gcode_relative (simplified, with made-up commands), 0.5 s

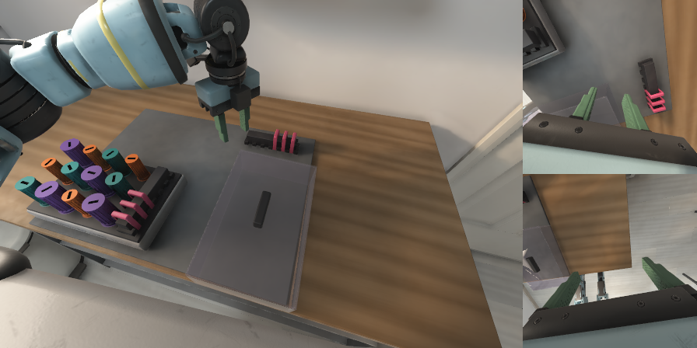R 411 -282 1083, 0 0 -100, 0 -100 0, 110. L 559 146 914, -1 0 -100, 80 -61 -1, 46. Base. Head 11 52. Camera 212 15 1226, 60 12 -79, 20 -98 0

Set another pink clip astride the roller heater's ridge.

T2 G91 G1 X79.7 Y-69.3 Z-16.2 A-0.1 B0.1 C26.4 S46.1
